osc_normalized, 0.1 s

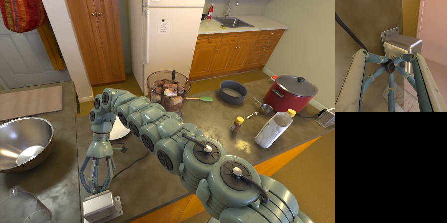R 496 -195 69, -2 66 -75, 64 58 50, 29, tips 0 -23 191, 16 -5 192, 9 12 191, -14 20 192, -21 -7 190. Camera 271 28 755, -2 -71 -70, -99 -7 10

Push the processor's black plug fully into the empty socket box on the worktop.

[-0.004, -0.009, 0.001, 0.000, 0.000, 0.000, 0.84, 0.000, -0.020, 0.006, 0.021, -0.007, 0.007, 0.013, 0.019, 0.007, -0.013, 0.020, 0.013, -0.019, -0.006, 0.007]
